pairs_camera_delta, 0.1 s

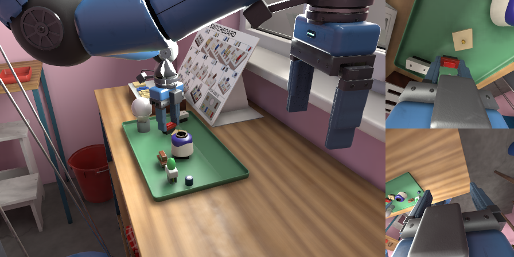R 159 -13 401, 2 89 46, 17 46 -87, 94. L -73 -15 941, 2 88 47, -65 36 -66, 44. Base. Camera 457, -2 -89 -46

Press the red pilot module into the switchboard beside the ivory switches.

R: position x=+0 y=+0 z=+0 | L: position x=+0 y=-7 z=-4 rotation rx=+0.0 ry=+0.1 rz=+0.0 grip=-10 | base forward=+0 left=+0 turn_left=+0.0
